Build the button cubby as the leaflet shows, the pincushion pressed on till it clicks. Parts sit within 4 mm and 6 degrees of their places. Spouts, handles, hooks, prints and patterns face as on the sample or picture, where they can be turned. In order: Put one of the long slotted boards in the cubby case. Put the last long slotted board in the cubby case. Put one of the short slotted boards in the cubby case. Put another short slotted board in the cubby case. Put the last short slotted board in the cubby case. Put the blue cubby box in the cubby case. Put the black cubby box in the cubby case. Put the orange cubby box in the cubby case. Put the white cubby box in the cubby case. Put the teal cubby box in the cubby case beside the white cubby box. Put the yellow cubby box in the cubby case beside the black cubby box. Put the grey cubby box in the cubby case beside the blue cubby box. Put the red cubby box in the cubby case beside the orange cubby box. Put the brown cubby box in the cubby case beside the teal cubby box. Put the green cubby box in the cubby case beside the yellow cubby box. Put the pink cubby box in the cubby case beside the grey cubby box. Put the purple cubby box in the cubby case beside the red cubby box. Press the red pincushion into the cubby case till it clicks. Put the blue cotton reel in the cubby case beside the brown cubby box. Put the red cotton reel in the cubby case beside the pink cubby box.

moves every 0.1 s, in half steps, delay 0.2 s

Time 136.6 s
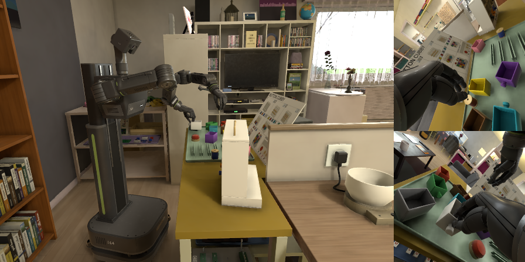C515 R487579600522597499597478497000t513535604i520546605m506546605r492534551l483533546e459508535 L531558589508599488443515581006t512469604i520452605m505451605r492466555l482467550e474515675

R484486364500504500500e465434404
R485488363r500501498l500501499e456442399
R485490363e452462390
R488490362497504501500e446476380
R491492361
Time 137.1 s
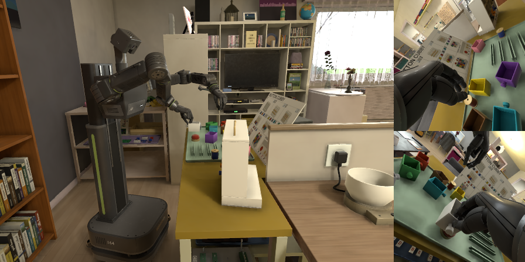C515 R484575573523597499597477495000t513535604i520546605m506546605r492534549l482533544e453495514 L531558589508599488443515581006t512469604i520452605m505451605r492466555l482467550e474515675

R495494361500504500500
R497496362500504500500
R499494363e397536363
R499494363500504500500e382564364
R499496363e369584373
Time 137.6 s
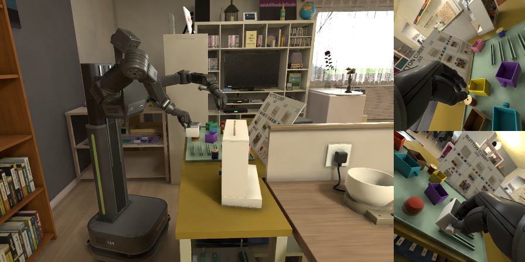C515 R483573539523597499597477493000t513535604i520546605m506546605r492534548l482534544e433495480 L531558589508599488443515581006t512469604i520452605m505451605r492466555l482467550e473515675

R501498362500504500500e364588395
R503498363498504499500e363588417
R507500365498504499500e373584441
R509502364498504499500e386566459
R512502363
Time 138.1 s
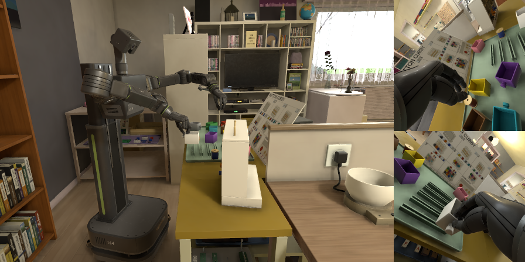C515 R484573509522597498597478491000t513535604i520546605m506546605r492534548l482534544e403513457 L531558588508599488443514581006t512469604i520452605m505451605r492466555l482467550e473515675

R515502363498504499500
R514502364
R516500365498504499500
R516502365
R517502366498504499500
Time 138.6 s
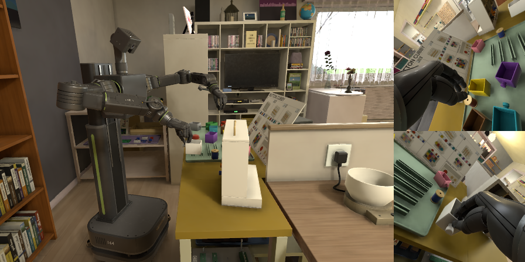C515 R487574479522597498597478489000t513535604i520546605m506546605r492534548l482534544e386520454 L531558588508599488443514581006t512469604i520452605m505451605r492466555l482467550e474515675

R521506368i499495498m498492496r500501499l500501499
R524506370498504499500
R527506369e531504501
R527506369498504499500
R527508369
